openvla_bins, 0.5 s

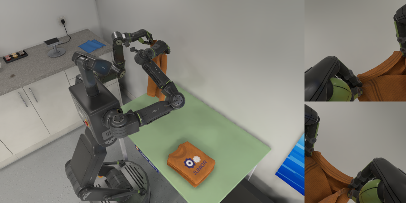R 72 -307 1296, 46 14 87, 46 -88 -10, 0, tips 15 37 124, 21 49 125, 4 48 124, -13 47 122, -27 49 109. L -9 -387 1385, 69 35 63, -62 73 27, 0, tips 15 -39 124, 21 -52 126, 3 -51 124, -13 -47 122, -28 -49 109. Base. Camera 1986, -4 -73 -68

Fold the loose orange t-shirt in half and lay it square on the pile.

97 120 140 132 145 135 0 128 128 128 128 128 128 128 128 128 128 128 128 128 128 128 105 117 143 132 145 135 0 128 128 128 128 128 128 128 128 128 128 128 128 128 128 128 128 128 128
